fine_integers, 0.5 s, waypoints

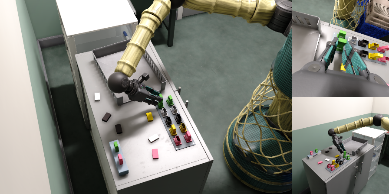R 732 -345 72, -66 26 -70, 36 93 1, 23. Base. Camera 1398 350 1264, -41 -47 -78, -77 64 2
73229,-34460,7213,-4271,-23155,-1882,2279,0,0,0

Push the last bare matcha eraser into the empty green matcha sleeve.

73244,-34464,6523,-4274,-23174,-1876,1486,7,0,4
